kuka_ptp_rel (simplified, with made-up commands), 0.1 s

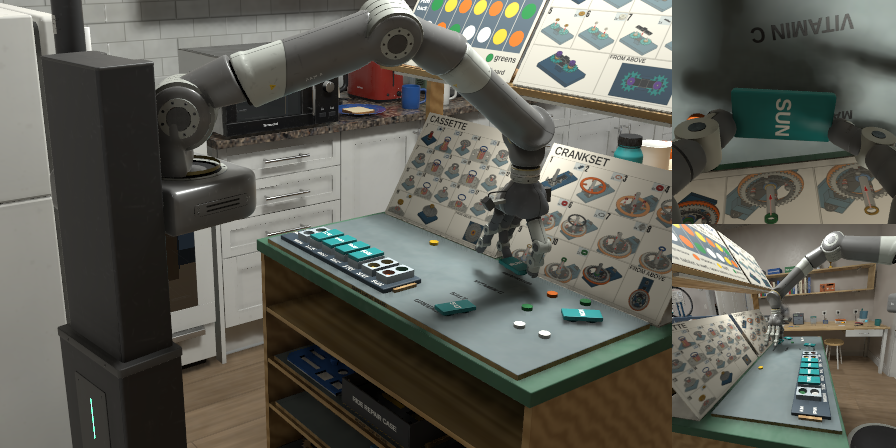R joints 39 64 23 68 -43 61 -99, 678 -304 69, 1 0 -100, 33 94 0, 67, tips 0 -48 175, 30 103 173, 0 43 175, -30 107 170. Torso joints 916. Base. Camera -734 -1243 702, 65 69 -32, 73 -68 0

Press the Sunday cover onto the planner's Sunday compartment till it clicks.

PTP_REL {A1 -1.19, A2 -3.65, A3 -2.18, A4 6.37, A5 3.38, A6 -4.16, A7 9.26}
GRIP(52.4)
SET_ring({ring_x 0.0, ring_y -2.8, ring_z 1.5})
